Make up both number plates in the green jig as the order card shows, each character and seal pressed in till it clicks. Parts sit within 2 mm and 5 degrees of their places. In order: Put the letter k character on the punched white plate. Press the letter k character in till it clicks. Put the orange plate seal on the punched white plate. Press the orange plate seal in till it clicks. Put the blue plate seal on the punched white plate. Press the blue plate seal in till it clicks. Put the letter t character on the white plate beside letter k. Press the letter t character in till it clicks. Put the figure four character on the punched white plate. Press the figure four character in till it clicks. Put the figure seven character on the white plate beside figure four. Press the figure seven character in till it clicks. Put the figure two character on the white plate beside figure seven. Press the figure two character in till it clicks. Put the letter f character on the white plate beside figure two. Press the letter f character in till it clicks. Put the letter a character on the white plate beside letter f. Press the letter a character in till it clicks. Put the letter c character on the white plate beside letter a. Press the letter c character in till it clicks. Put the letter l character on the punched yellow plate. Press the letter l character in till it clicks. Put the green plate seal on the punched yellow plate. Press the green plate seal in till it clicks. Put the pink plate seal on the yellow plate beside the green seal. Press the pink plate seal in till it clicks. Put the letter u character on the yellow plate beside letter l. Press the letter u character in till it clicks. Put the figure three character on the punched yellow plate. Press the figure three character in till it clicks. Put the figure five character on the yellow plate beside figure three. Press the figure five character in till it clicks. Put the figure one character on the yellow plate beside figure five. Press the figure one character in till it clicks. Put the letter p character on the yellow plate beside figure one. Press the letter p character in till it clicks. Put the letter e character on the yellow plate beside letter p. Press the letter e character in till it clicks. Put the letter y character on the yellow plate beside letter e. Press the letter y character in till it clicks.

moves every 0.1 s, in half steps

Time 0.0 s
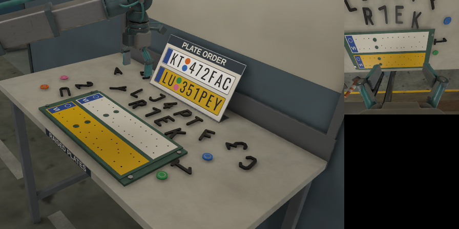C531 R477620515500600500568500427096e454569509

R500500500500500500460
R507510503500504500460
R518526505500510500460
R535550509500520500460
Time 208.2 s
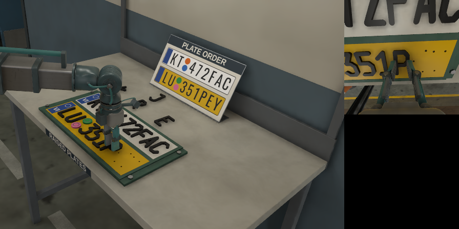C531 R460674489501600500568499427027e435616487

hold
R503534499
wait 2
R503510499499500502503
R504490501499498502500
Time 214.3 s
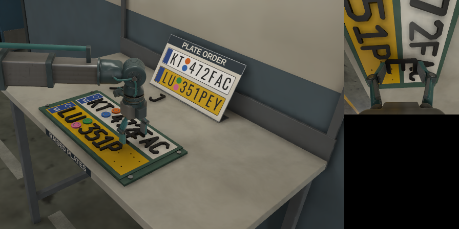C531 R475670493501600501574499567073e452613492

R445516404
R461520434497498501500
R475518458
R487512478500498500500
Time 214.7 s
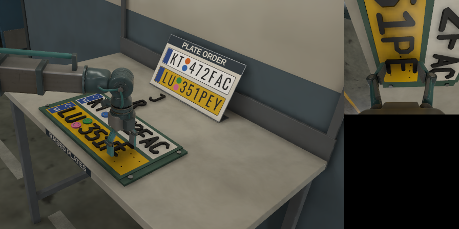C531 R469673482500600500573500568073e444615481

hold
hold
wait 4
R498506499500502500500
R498514499
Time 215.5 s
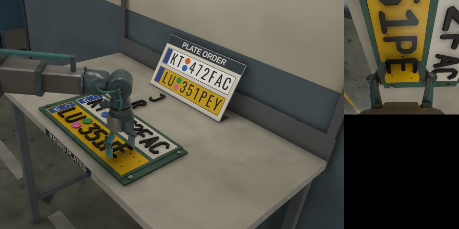C531 R468674481500600500573500568073e443616480

R498518499
R500516500
R500514500
R500514500
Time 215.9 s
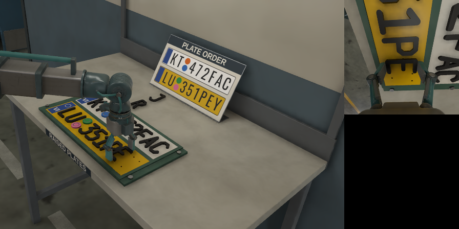C531 R468676481500600500573500568073e443618480

hold
hold
hold
hold
R500502500500500500510
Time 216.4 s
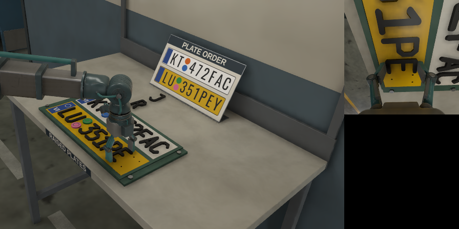C531 R468677481500600500573500568073e443619480

R500502500500500500508
hold
hold
R500498500
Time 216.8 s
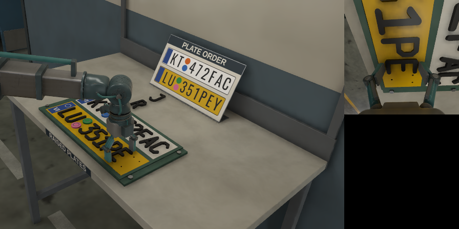C531 R468678481500600500573500568081e443619480

R500488500
R500478500
R500480500
R500488500
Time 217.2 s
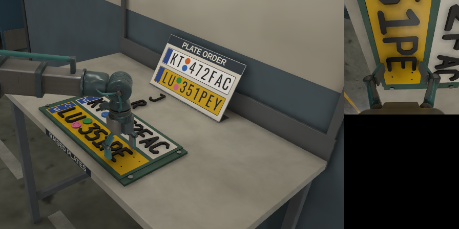C531 R468675481500600500573500568081e443617480

hold
hold
R500500500500500500479
hold
hold
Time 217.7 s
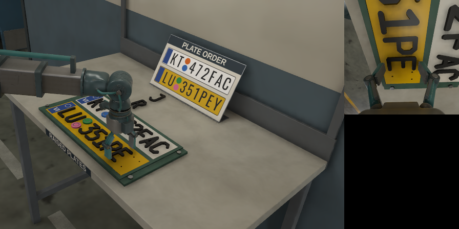C531 R468675481500600500573500568076e443616480

hold
hold
hold
R500502500
R500508500
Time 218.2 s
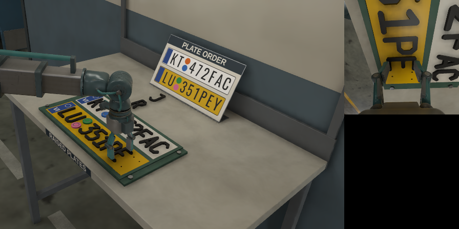C531 R468675481500600500573500568060e443617480

R500518500
R500528500
R500534500
R502534501
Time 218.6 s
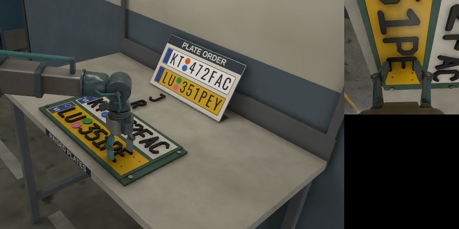C531 R468675481501600500573499568062e443618480

hold
hold
R502508501
R500488504499502502510
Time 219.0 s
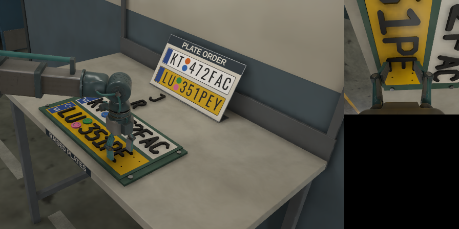C531 R468676481501600500573499568063e443618480

R497476525499504502503
R493468551500506500525
R486470585500508500500
R483482616500512500500
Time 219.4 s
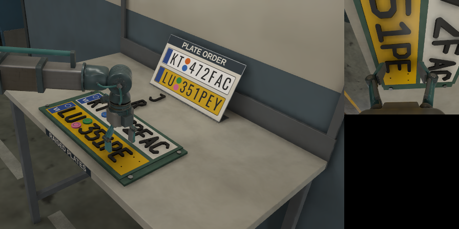C531 R467671488500600500575500566080e442614486

R479492638500514500500
R476496650500516500500
R477500654500516500500
R479500655500516500500
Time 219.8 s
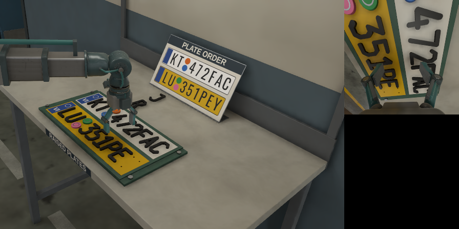C531 R464670509500600500580500560085e439613506

R477500654500516500500
R476500656502516501500
R476500656502516501500
R476502656502516501500
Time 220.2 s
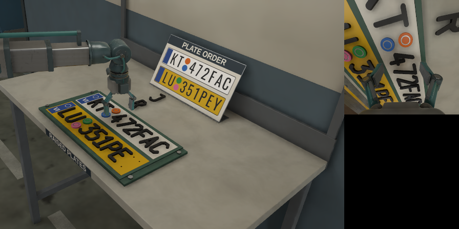C531 R460670539500600499586500551085e437613529

R476500656502516501500
R476500656503516499500
R476500656501516498500
R476500656500516500500
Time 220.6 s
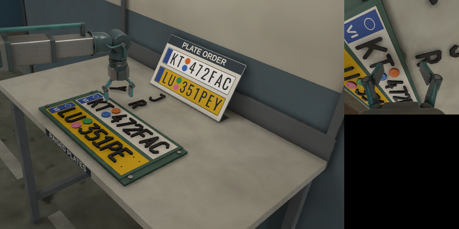C531 R456670562500600500590500543085e434613552

R476500656502516501500
R477502652502516501500
R480508634502514501500
R483512611502512501500
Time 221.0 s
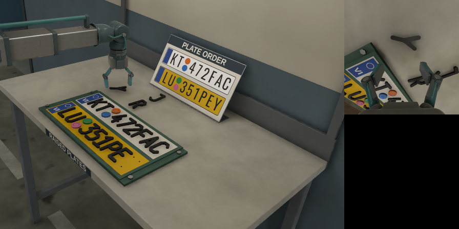C531 R452671591500600499594500534085e433613575

R487514577
R492512548500506500500
R497508525
hold
